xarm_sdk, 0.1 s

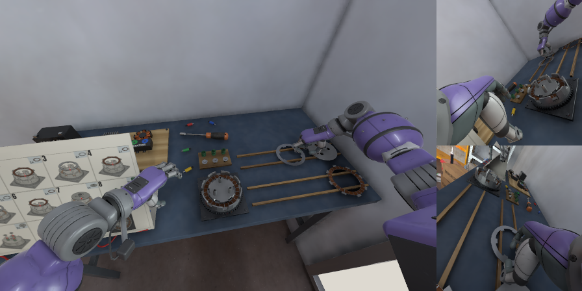R 454 -469 29, -2 -2 -100, 46 89 -3, 14, tips 17 26 106, 18 67 108, 6 44 74, -10 40 66. L 383 59 113, 28 -26 -92, -67 63 -39, 70, tips 15 -4 125, 21 -89 125, 4 -89 125, -12 -90 122. Base. Camera 133 -20 539, 65 -17 -74, -25 -97 0
right.set_servo_cartesian([453.6, -469.3, 29.0, -178.5, -0.3, 152.7])
right.set_gripper_position(128)
right.move_thumb(16.9, 26.3, 106.0)
right.move_index(17.6, 67.5, 107.8)
right.move_middle(6.4, 43.9, 74.3)
right.move_ring(-9.9, 40.3, 65.7)
left.set_servo_cartesian([382.7, 59.3, 112.8, -157.3, 0.1, -132.9])
left.set_gripper_position(619)
left.move_thumb(15.0, -4.2, 124.6)
left.move_index(21.0, -89.2, 125.4)
left.move_middle(4.1, -89.0, 125.3)
left.move_ring(-12.4, -90.2, 121.6)
base.move(0.0, 0.0, 0.0)

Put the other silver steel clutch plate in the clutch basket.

right.set_servo_cartesian([454.0, -470.9, 23.6, -177.9, 0.0, 152.6])
right.set_gripper_position(126)
right.move_thumb(17.3, 26.2, 106.5)
right.move_index(17.8, 67.2, 107.7)
right.move_middle(6.4, 43.9, 74.4)
right.move_ring(-10.0, 40.4, 65.3)
left.set_servo_cartesian([382.6, 59.5, 112.6, -157.2, 0.0, -133.0])
left.set_gripper_position(620)
left.move_thumb(15.2, -4.8, 124.8)
left.move_index(20.9, -89.7, 125.3)
left.move_middle(4.1, -89.9, 125.3)
left.move_ring(-12.5, -90.4, 121.6)
base.move(0.2, -0.2, 0.0)
